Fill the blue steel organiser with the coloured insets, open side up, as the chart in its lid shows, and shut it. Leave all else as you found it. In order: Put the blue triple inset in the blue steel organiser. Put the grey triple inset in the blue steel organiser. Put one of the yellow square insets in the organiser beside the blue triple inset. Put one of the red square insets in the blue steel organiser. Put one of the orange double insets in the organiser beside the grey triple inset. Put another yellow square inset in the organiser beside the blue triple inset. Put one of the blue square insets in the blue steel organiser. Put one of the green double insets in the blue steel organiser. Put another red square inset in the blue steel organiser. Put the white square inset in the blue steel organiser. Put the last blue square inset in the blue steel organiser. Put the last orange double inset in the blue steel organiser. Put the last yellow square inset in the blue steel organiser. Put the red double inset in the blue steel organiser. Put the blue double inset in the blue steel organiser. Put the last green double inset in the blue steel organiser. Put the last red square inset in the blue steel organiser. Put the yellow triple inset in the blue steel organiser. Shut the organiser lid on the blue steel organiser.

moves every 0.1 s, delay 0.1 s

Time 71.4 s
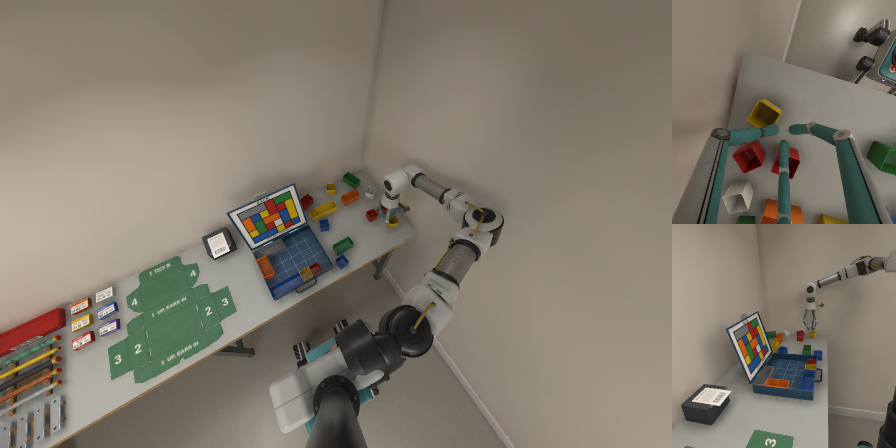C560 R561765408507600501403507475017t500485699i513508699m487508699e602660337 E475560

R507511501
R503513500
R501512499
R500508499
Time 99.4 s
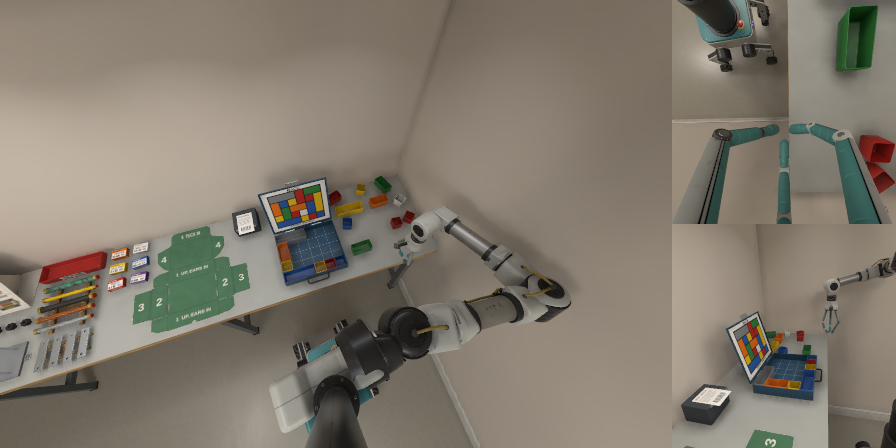C560 R574762355500600500523500597017t500485700i513508700m487508699e629668289 E475560

B486489576
R499499499 B486489577
B486489576
B487490573
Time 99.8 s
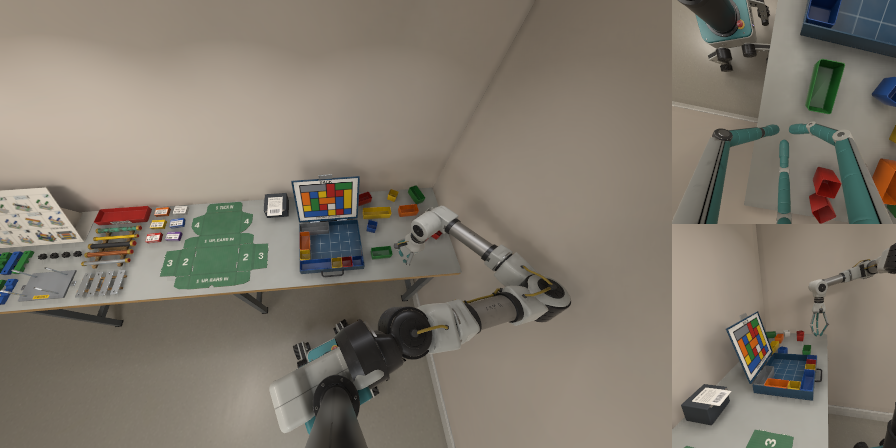C560 R574762355500600500523500597017t500485700i513508700m487508699e630668285 E475560

B488491568
B488492562
B489493555
B492494545
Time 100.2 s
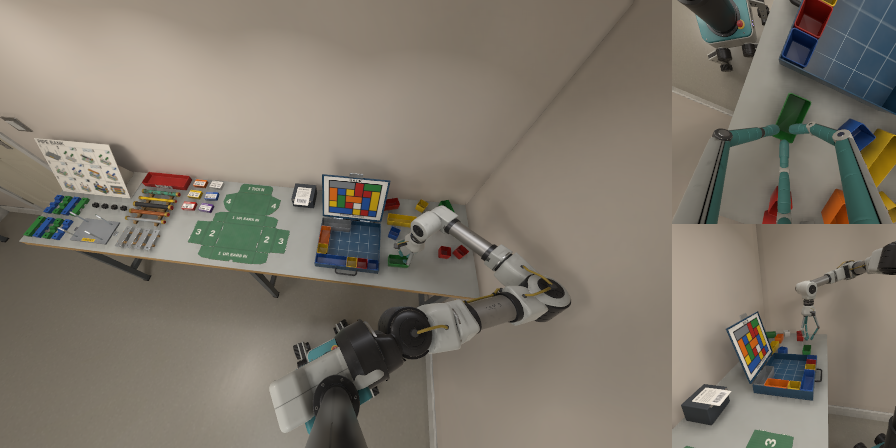C560 R574762355500600500523500597017t500485700i513508700m487508699e629668286 E475560

B494495535
B495496524
B497498513
hold
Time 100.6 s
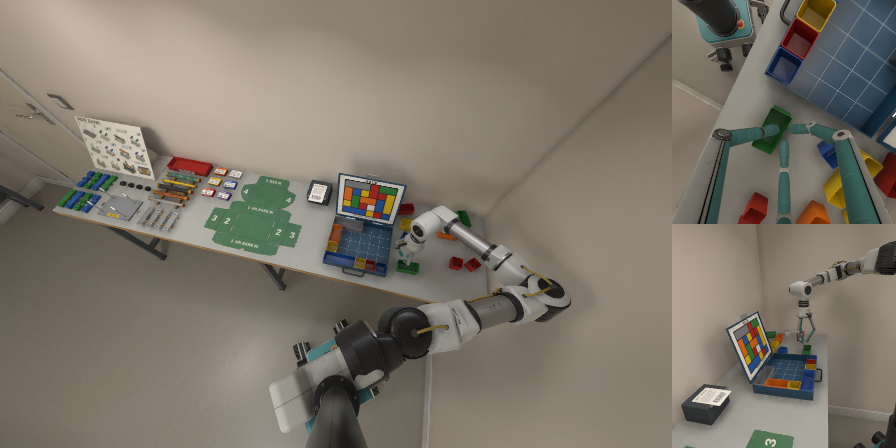C560 R574762355500600500523500597017t500485700i513508700m487508699e628668288 E475560

hold
hold
R505501500
R512504501
